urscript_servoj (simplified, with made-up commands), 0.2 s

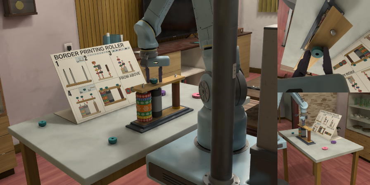R joints 28 13 23 130 -20 45 32, 412 -43 174, 0 0 -100, 67 74 0, 35. Torso joints 498. Base. Camera -436 779 489, 71 -64 -30, -68 -73 -5
servoj([0.4807, 0.2321, 0.4080, 2.2623, -0.3457, 0.7786, 0.5637])
rq_move(129)
set_torso([0.498])
set_base([0.000, 0.000, 0.0000])

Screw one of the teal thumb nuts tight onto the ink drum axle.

servoj([0.5502, 0.2269, 0.4940, 2.2817, -0.3704, 0.7747, 0.1353])
